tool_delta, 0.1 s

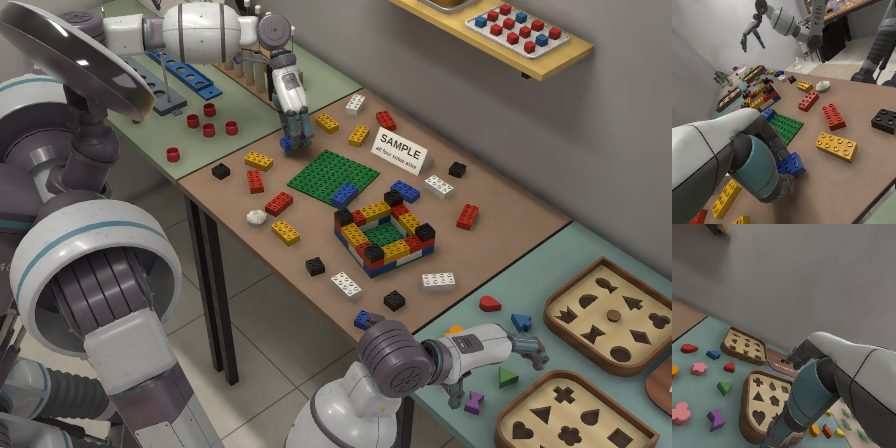R 243 1094 816, 35 93 13, 87 -37 33, 119, tips 21 -14 152, 30 130 154, 6 130 155. L -113 1233 1640, 3 100 -5, -46 6 88, 26, tips 22 -35 153, 29 -81 154, 6 -81 154. Base. Camera 1281, 0 68 73, 100 1 0

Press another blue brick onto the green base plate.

R500500500t500500500i500500500m500500500 L482477500500498480485t503473492i500517494m500510496 B500500500
